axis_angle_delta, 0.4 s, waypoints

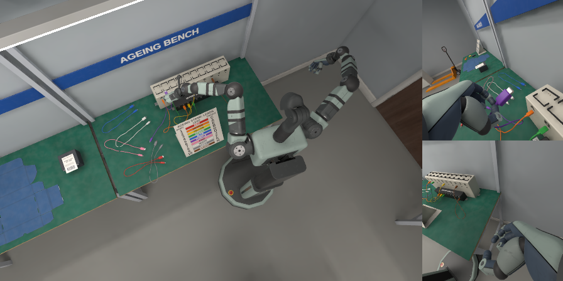R 446 -433 1146, -53 60 -60, 82 18 -54, 10, tips 14 23 91, 14 55 91, 6 37 62, -8 34 56. L 535 494 1123, 43 10 -90, 26 -97 1, 0, tips 14 -34 90, 15 -47 92, 5 -38 54, -9 -36 48. Base. Camera -221 469 2523, 28 -10 -95, -28 -96 2

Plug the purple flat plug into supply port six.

right position: 0.0 0.0 0.0; gripper: 1.1; thumb: 0.0 -0.1 0.0; index: 0.0 0.0 0.0; middle: 0.0 0.0 0.0; ring: 0.0 0.0 0.0
left position: 0.0 0.0 0.0; rotation: 0.95 -0.26 -0.17 0.2; gripper: 0.0; thumb: 0.1 -0.4 -0.2; index: 0.1 0.4 -0.2; middle: 0.0 0.0 0.0; ring: 0.0 0.0 0.0
base: -2.0 -0.5 -11.2
